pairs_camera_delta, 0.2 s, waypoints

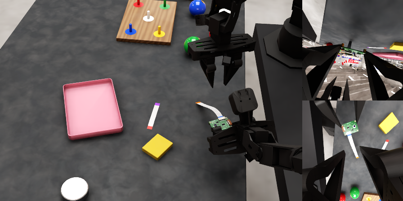R 159 -47 954, 1 81 59, -95 18 -24, 32. L 175 64 965, -25 -18 95, -95 23 -21, 49. Camera 779, 1 -72 -69

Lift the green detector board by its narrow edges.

R: position x=-6 y=-3 z=-14 rotation rx=+4.6 ry=-1.4 rz=-0.7 | L: position x=-10 y=-40 z=-38 rotation rx=+1.8 ry=-0.7 rz=+0.2 grip=-10
